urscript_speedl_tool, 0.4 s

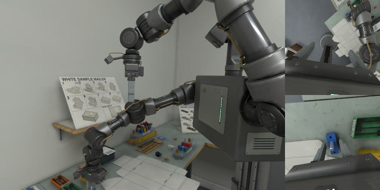R -223 578 752, 0 100 0, -90 0 43, 42. L -42 83 629, 0 100 0, -8 0 100, 110. Camera 605, 0 12 99, 100 -3 0

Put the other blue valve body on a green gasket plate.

speedl(in_tool([0.001, -0.001, 0.011, 0.01, 0.00, 0.00]), a=5) # right
rq_move(210) # right
speedl(in_tool([0.000, 0.000, 0.000, 0.00, 0.00, 0.00]), a=5) # left
rq_move(0) # left
